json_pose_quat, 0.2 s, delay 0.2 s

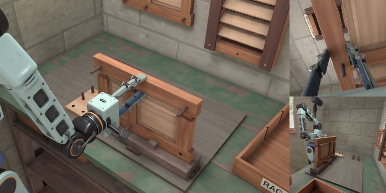R 272 -470 274, 95 -31 0, 0 0 -100, 49. Base. Camera -476 -742 878, 74 25 -62, 33 -94 2
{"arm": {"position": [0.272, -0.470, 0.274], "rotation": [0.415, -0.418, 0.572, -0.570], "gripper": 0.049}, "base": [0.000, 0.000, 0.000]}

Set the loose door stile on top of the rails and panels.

{"arm": {"position": [0.271, -0.470, 0.253], "rotation": [0.412, -0.422, 0.571, -0.571], "gripper": 0.039}}
